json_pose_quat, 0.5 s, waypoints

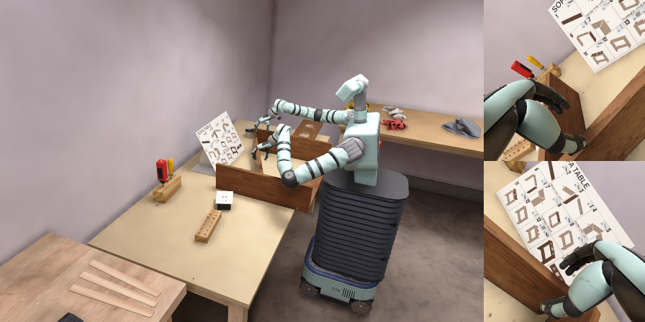R 665 -183 920, 5 1 -100, 94 33 5, 48, tips 13 9 104, 18 70 105, 3 70 106. L 544 183 919, 6 1 -100, -94 -33 -6, 44, tips 13 -12 105, 18 -68 105, 3 -70 105. Base. Camera 42 1767 1787, 32 -82 -47, -92 -38 4
{"right": {"position": [0.665, -0.183, 0.920], "rotation": [0.017, 0.581, 0.814, 0.019], "gripper": 0.048, "thumb": [0.013, 0.009, 0.104], "index": [0.018, 0.070, 0.105], "middle": [0.003, 0.070, 0.106]}, "left": {"position": [0.544, 0.183, 0.919], "rotation": [0.024, -0.814, 0.580, -0.021], "gripper": 0.044, "thumb": [0.013, -0.012, 0.105], "index": [0.018, -0.068, 0.105], "middle": [0.003, -0.070, 0.105]}, "base": [0.000, 0.000, 0.000]}

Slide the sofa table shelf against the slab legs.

{"right": {"position": [0.701, -0.171, 0.895], "rotation": [0.003, 0.543, 0.840, 0.002], "gripper": 0.049, "index": [0.017, 0.070, 0.105]}, "left": {"position": [0.544, 0.175, 0.894], "rotation": [0.003, -0.840, 0.542, -0.004], "gripper": 0.048, "thumb": [0.013, -0.009, 0.105], "index": [0.018, -0.070, 0.105], "middle": [0.003, -0.069, 0.105]}}
